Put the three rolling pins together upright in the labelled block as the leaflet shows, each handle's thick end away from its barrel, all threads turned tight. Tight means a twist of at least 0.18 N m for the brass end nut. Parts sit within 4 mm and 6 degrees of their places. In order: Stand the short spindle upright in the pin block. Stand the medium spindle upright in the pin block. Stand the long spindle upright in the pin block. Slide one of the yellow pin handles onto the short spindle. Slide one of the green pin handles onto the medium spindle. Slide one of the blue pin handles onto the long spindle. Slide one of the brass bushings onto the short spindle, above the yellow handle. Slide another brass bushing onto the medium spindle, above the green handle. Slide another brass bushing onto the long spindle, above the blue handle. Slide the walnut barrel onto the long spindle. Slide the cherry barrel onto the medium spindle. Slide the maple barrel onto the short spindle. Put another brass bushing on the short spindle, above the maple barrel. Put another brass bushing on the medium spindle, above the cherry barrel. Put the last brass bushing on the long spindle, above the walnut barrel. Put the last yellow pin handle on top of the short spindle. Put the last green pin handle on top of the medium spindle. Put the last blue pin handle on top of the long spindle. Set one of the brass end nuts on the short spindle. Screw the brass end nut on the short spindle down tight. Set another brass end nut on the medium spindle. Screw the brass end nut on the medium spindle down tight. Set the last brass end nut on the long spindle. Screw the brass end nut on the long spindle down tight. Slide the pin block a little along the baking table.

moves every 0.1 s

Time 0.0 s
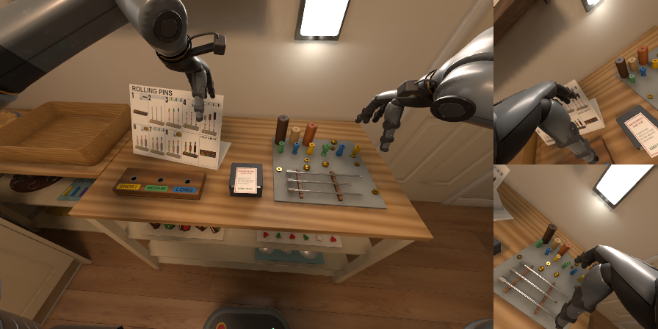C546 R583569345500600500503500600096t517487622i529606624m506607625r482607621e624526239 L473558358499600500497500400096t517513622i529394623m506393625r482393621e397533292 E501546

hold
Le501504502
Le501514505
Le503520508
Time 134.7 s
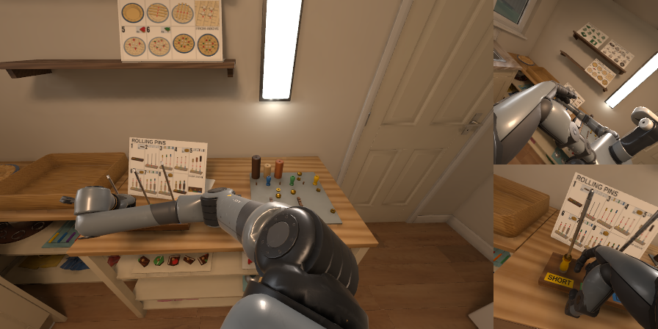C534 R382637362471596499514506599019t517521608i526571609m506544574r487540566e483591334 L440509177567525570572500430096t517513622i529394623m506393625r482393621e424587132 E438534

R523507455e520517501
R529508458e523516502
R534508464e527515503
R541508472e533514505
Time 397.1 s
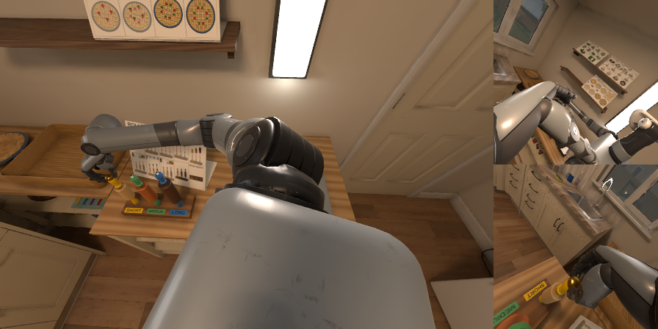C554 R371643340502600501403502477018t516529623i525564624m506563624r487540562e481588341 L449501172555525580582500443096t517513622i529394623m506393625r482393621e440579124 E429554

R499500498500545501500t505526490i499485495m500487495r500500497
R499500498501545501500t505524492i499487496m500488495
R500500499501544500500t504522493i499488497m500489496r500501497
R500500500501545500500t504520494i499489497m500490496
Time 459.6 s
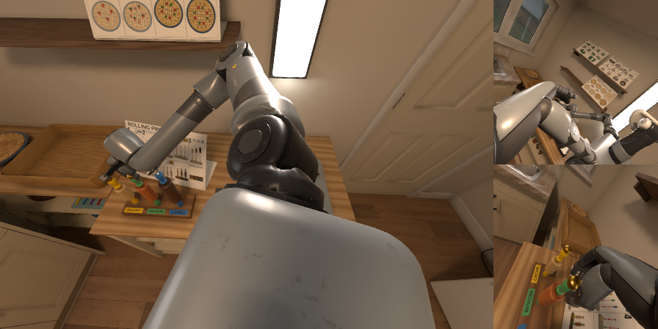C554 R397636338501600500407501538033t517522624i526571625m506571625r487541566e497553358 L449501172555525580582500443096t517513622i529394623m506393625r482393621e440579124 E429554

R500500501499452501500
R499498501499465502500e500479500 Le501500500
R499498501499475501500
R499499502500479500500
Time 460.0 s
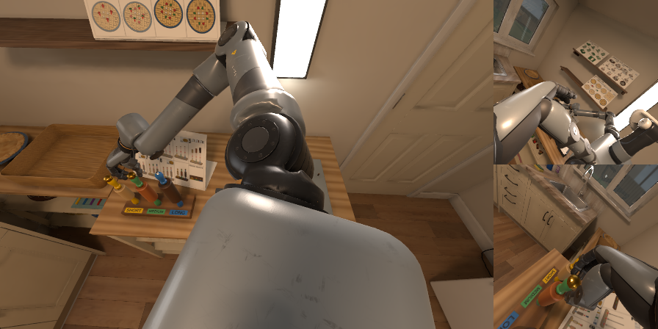C554 R397636338501600500401501488033t517522624i526571625m506571625r487541567e498545358 L449501172555525580582500443096t517513622i529394623m506393625r482393621e441579124 E429554

R499500501500479500500
R499499502500479500500e487486496
R500499501500480500500
R500500499500479500500
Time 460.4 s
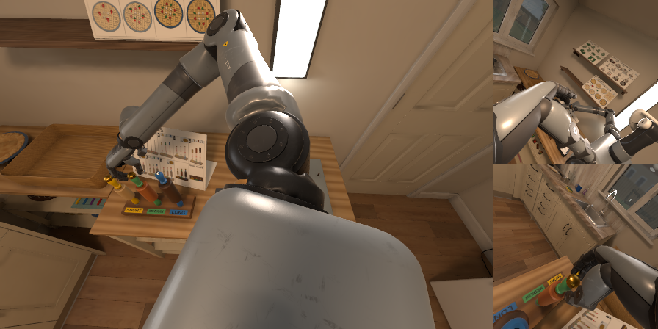C554 R397636339500600500409500458033t517522624i526571625m506571625r487541567e493540357 L449501172555525580582500443096t517513622i529394623m506393625r482393621e441579124 E429554

R500500499500479500500e497517501
R500500499500478500500e501525502
R500500500500476500500
R500500501500465500500e485527496 Le501500500
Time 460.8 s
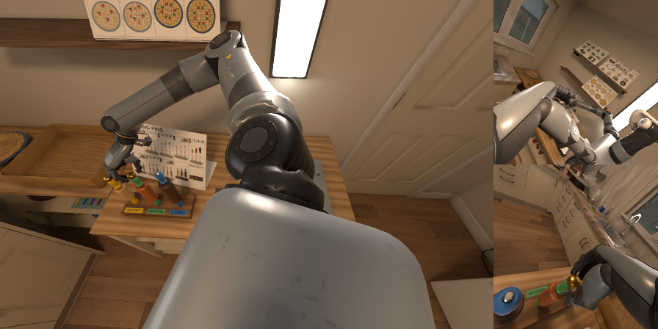C554 R396636339500600500431500428033t517522624i526571625m506571625r487541567e492548357 L449501172555525580582500443096t517513622i529394623m506393625r482393621e440579124 E429554

R499500500500452500500
R499500500500446500500
R498500500500445500500e451518476
R499500499500446500500
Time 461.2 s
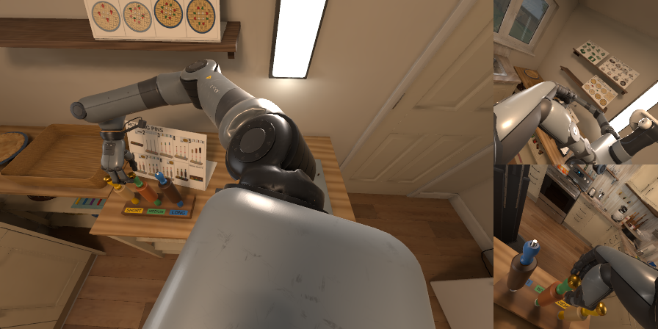C554 R396636338499600499503499400033t517522624i526571625m506571625r487541567e476559350 L449501172555525580582500443096t517513622i529394623m506393625r482393621e441579124 E429554

R500500499501445500500e451507467
R500500500502445500500
R499499501502449499500e463501465
R500499500502468499500
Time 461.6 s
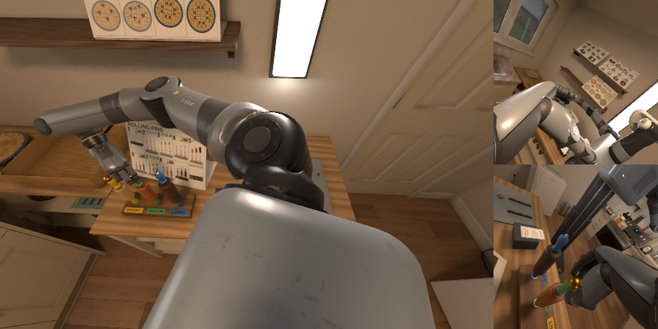C554 R396635338500600498571499430033t517522624i526571625m506571625r487541567e458561337 L449501172555525580582500443096t517513622i529394623m506393625r482393621e441579124 E429554

hold
hold
R501500503501500500500
R500500502
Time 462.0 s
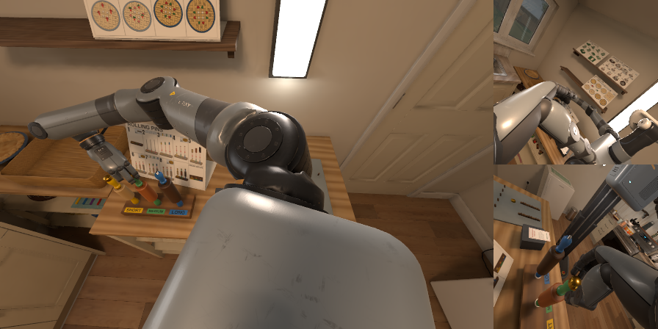C554 R396635338500600499574500433033t517522624i526571625m506571625r487541567e456561335 L449501172555525580582500443096t517513622i529394623m506393625r482393621e441579124 E429554

hold
Rt500504500i500496500m500496500
Rt500506500i499494500m500494500
R500500500500502500500i499494500m500494500
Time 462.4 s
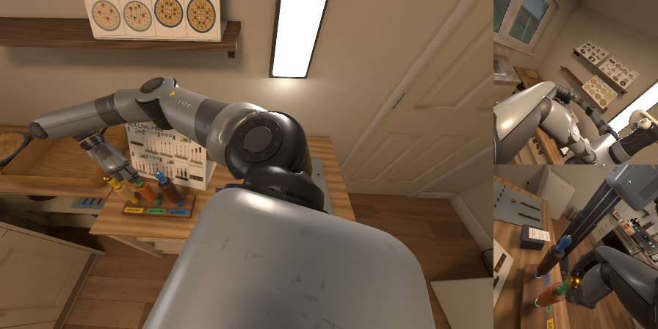C554 R396635338500600499574500433025t517526624i525567625m506567625r487541567e457561335 L449501172555524580582500443096t517513622i529394623m506393625r482393621e441579124 E429554

R501500501500504500500t500505500i499494500m500494500
R501500501500504500500t500504500i500498500
R500500500500505500500t501512497i499493498m500494497r500500499
R500500500500510500500t503523492i499488496m500489495r500500497
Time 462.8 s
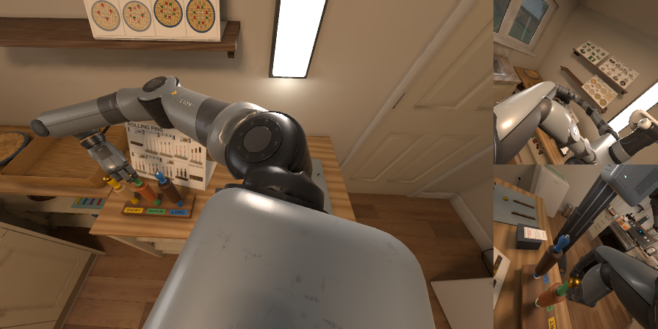C554 R396635338500600500568500427020t516528624i525564625m506564625r487541566e457561336 L449501172555525580582500443096t517513622i529394623m506393625r482393621e441579124 E429554

R500501500500527500500t503524492i499488496m500489495
R500500500500544500500t503519494i499490497m500491496r500500497e529495527
R502500501500552500500t502517494r500500497
R502500502499555500500t502516495i499491497m500492496r500500497e546489533
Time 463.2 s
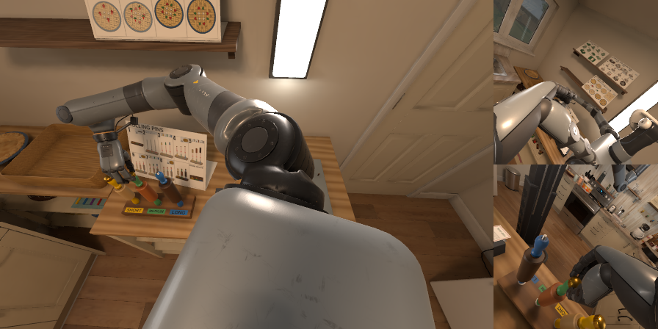C554 R396636338500600501510501400019t516529623i525564625m506564625r487541562e469559346 L449501172555525580582500443096t517513622i529394623m506393625r482393621e441579124 E429554

R502500501499555500500t502515495i499492497m500493497r500500497
R501500500499554500500t503516495r500500497
R501500499499551500500t503518495m500492497e540477517
R501500500500548500500t503520493i499490497m500491496r500501498
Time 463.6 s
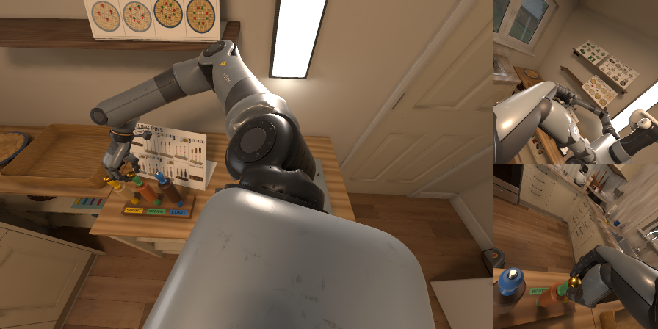C554 R396636339501600500436501423019t516529623i525564624m506564624r487541559e487552356 L449501172555525580582500443096t517513622i529394623m506393625r482393621e441579124 E429554

R501500499500539501500t503522493i499489497m500490496r500501498
R501500499500527501500e510479502
R500500500500520501500r500501499e501477499
R500500501500519500500e497477497
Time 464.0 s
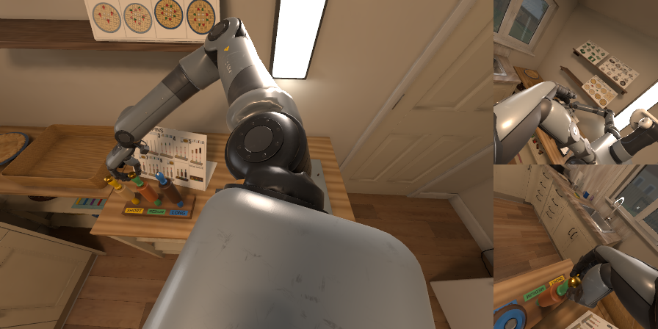C554 R396637339500600500410500456018t517529623i525564625m506564624r487542557e492542357 L449502172555525580582500443096t517513622i529394623m506393625r482393621e441580124 E429554

R500500500500519500500
R501500499500518500500t503520494r500501500
R501500498499521500500
R501500500500524500500
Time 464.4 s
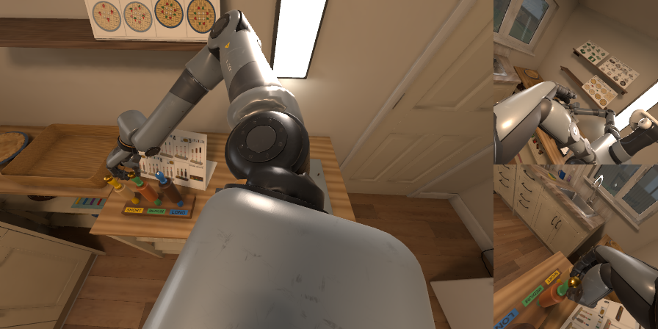C554 R397636338501600499401501485018t517529623i525564625m506564624r486543557e495540357 L449501172555525580582500443096t517513622i529394623m506393625r482393621e441579124 E429554

R501500501500526500500t503519494i499490497m500491497
R500500501500527500500
R499500500500535500500t503518494m500492497e498513500
R499500499501546500500
